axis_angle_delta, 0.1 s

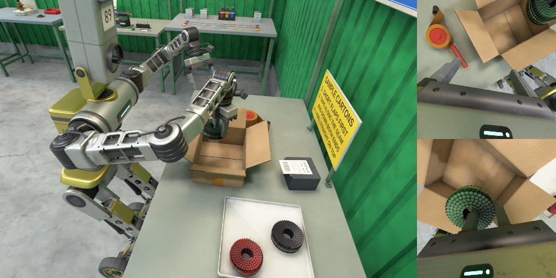R 458 29 220, 0 0 -100, 72 -69 0, 34. L 356 299 273, 34 -28 -90, -65 -76 0, 110. Base. Camera 495 -676 753, -9 77 -63, 99 13 2

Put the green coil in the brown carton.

right position: -1.2 2.4 -2.5; rotation: 0.00 -0.04 1.00 1.3; gripper: 0.0
left position: 0.0 0.0 0.0
base: 0.0 0.0 0.0
